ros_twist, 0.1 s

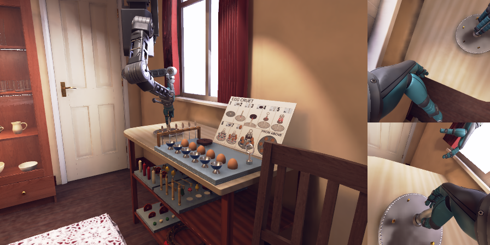R 166 -62 83, 0 0 -100, 18 98 0, 35, tips 15 22 124, 23 71 125, 6 72 125, -10 41 66. L 143 241 203, -69 11 -71, -71 5 70, 96, tips 15 12 123, 21 -106 124, 4 -106 125, -13 -107 122. Base. Camera 163 -1738 436, 6 98 -21, 100 -7 -1

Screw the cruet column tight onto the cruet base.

right_twist: {linear: {x: -0.004, y: -0.001, z: -0.004}, angular: {x: -0.02, y: -0.04, z: 1.84}}
right_gripper: {position: 0.035}
right_thumb: {thumb_x: 0.000, thumb_y: 0.000, thumb_z: 0.000}
right_index: {index_x: 0.000, index_y: 0.000, index_z: 0.000}
right_middle: {middle_x: 0.000, middle_y: 0.000, middle_z: 0.000}
right_ring: {ring_x: 0.000, ring_y: 0.000, ring_z: 0.000}
left_twist: {linear: {x: 0.000, y: 0.000, z: 0.000}, angular: {x: 0.00, y: 0.00, z: 0.00}}
left_gripper: {position: 0.096}
left_thumb: {thumb_x: 0.000, thumb_y: 0.000, thumb_z: 0.000}
left_index: {index_x: 0.000, index_y: 0.000, index_z: 0.000}
left_middle: {middle_x: 0.000, middle_y: 0.000, middle_z: 0.000}
left_ring: {ring_x: 0.000, ring_y: 0.000, ring_z: 0.000}
cmd_vel: {linear: {x: 0.000, y: 0.000}, angular: {z: 0.00}}
